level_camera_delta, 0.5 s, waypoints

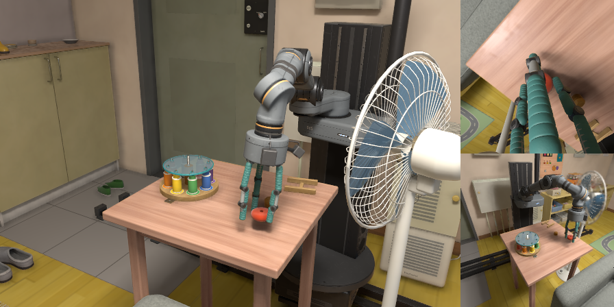R 63 496 886, -12 99 -8, -87 -7 48, 60. Base. Camera 550, 0 36 93, 100 0 0

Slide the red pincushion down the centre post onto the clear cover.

R380432641500500499498 B500500500
